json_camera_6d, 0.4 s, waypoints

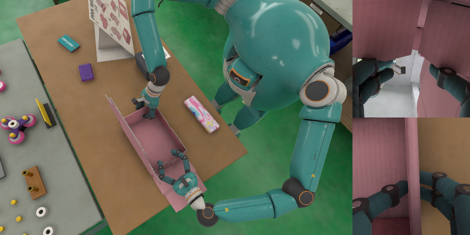R -142 -15 926, -36 55 75, -56 -77 30, 7, tips 0 -10 142, 12 14 144, -12 14 144. L -31 155 801, -56 -67 49, -81 57 -15, 46, tips 0 32 145, 12 -30 146, -12 -31 147. Base. Camera 1678, 5 -41 -91
{"right": {"position": [-0.142, -0.015, 0.926], "rotation": [-0.744, 0.314, -0.590, -0.563, -0.770, 0.299], "gripper": 0.007, "thumb": [0.000, -0.010, 0.142], "index": [0.012, 0.014, 0.144], "middle": [-0.012, 0.014, 0.144]}, "left": {"position": [-0.031, 0.155, 0.801], "rotation": [0.180, 0.481, 0.858, -0.808, 0.570, -0.150], "gripper": 0.046, "thumb": [0.000, 0.032, 0.145], "index": [0.012, -0.030, 0.146], "middle": [-0.012, -0.031, 0.147]}, "base": [0.000, 0.000, 0.000]}

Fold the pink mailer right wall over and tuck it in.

{"right": {"position": [-0.144, -0.014, 0.935], "rotation": [-0.749, 0.317, -0.582, -0.566, -0.763, 0.312], "gripper": 0.001, "thumb": [0.000, 0.004, 0.135], "index": [0.012, 0.002, 0.140], "middle": [-0.012, 0.000, 0.140]}, "left": {"position": [-0.031, 0.162, 0.815], "rotation": [0.194, 0.480, 0.856, -0.805, 0.576, -0.140], "gripper": 0.054, "thumb": [0.000, 0.039, 0.146], "index": [0.012, -0.034, 0.147], "middle": [-0.012, -0.031, 0.147]}, "base": [0.000, 0.000, 0.000]}
